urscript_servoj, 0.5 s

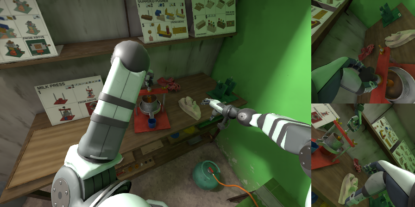R joints 121 -13 1 69 -44 3 -24, 625 83 246, 20 36 -91, 47 78 41, 81, tips 13 -10 103, 18 89 104, 3 90 105, -11 90 102. L joints 134 4 -51 81 -44 -14 9, 577 453 307, -1 3 -100, -98 -20 0, 44, tips 20 -11 104, 18 -69 105, 3 -66 105, -8 -37 46. Torso joints 818. Base. Head 37 44. Camera 121 52 705, 57 44 -69, 61 -80 0
servoj([2.1112, -0.2337, 0.0148, 1.2066, -0.7674, 0.0559, -0.4130]) # right
rq_move(0) # right
set_thumb([0.013, -0.010, 0.103]) # right
set_index([0.018, 0.089, 0.104]) # right
set_middle([0.003, 0.090, 0.105]) # right
set_ring([-0.011, 0.090, 0.102]) # right
servoj([2.3458, 0.0756, -0.8971, 1.4132, -0.7623, -0.2442, 0.1521]) # left
rq_move(116) # left
set_thumb([0.020, -0.011, 0.104]) # left
set_index([0.018, -0.069, 0.105]) # left
set_middle([0.003, -0.066, 0.105]) # left
set_ring([-0.008, -0.037, 0.046]) # left
set_torso([0.818])
set_base([0.000, 0.000, 0.0000])
set_head([0.6506, 0.7599])

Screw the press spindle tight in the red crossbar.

servoj([2.3453, 0.0839, -0.8970, 1.4048, -0.7776, -0.2448, 0.1327]) # left
rq_move(102) # left
set_thumb([0.020, -0.009, 0.104]) # left
set_index([0.018, -0.072, 0.106]) # left
set_middle([0.003, -0.069, 0.105]) # left
